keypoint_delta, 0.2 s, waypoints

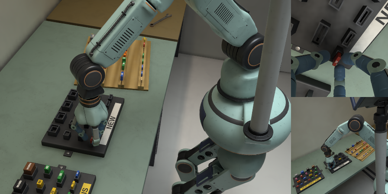R -103 810 735, 4 100 -2, 98 -4 -18, 18, tips 0 -25 145, 12 6 147, -11 7 147. Base. Camera 864, 4 65 76, 100 -7 0

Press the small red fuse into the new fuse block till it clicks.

R500500500505500499496500501t500502501i500500500m500500500 B500500500
